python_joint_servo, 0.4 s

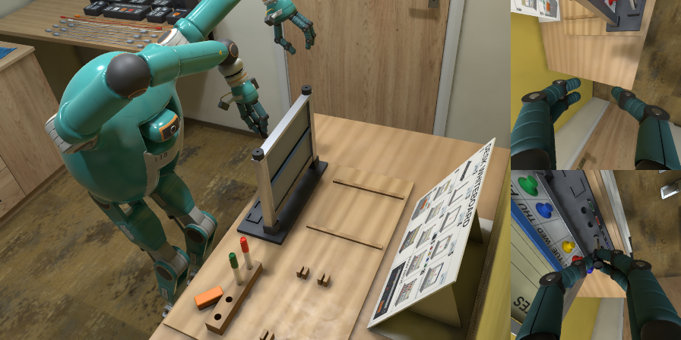R joints 146 32 -100 98 108 -69 -68, 453 74 197, 32 0 -95, -88 36 -30, 5, tips 0 -11 146, 12 10 146, -12 11 147. L joints 135 93 -79 112 -79 91 -130, 484 296 338, 46 1 -89, -89 0 -46, 45, tips 0 32 146, 12 -30 146, -12 -30 147. Torso joints 432. Base. Camera 1060 -836 980, -44 62 -65, 87 48 -14
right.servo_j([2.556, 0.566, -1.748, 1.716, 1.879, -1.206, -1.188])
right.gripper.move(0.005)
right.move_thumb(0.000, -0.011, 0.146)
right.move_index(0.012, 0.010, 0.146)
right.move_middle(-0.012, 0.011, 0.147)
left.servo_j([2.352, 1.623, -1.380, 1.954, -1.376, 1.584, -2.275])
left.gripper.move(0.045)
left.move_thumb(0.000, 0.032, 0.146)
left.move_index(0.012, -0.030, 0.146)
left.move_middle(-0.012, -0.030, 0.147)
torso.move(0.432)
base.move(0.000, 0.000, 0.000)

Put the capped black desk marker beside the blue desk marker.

right.servo_j([2.537, 0.559, -1.757, 1.724, 1.848, -1.180, -1.166])
right.gripper.move(0.000)
right.move_thumb(0.000, -0.001, 0.141)
right.move_index(0.012, 0.003, 0.143)
right.move_middle(-0.012, 0.002, 0.143)
left.servo_j([2.352, 1.624, -1.380, 1.954, -1.376, 1.584, -2.275])
left.move_thumb(0.000, 0.031, 0.146)
